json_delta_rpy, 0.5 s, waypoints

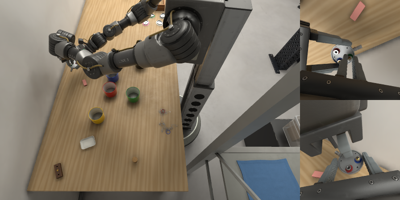R 672 53 895, 68 62 -39, 73 -64 23, 64. L 680 73 914, 29 -5 -96, 53 84 12, 13. Base. Camera 96 702 1724, 8 -49 -87, -99 -16 1

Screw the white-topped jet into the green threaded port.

{"right": {"position": {"x": -0.3, "y": -0.8, "z": -0.2}, "rotation": {"roll": 0.0, "pitch": -0.1, "yaw": -0.2}, "grip": 0.49}, "left": {"position": {"x": 0.4, "y": -0.3, "z": -0.3}, "rotation": {"roll": -14.0, "pitch": 11.3, "yaw": 59.8}}, "base": {"forward": 0.0, "left": 0.0, "turn_left": -0.1}}
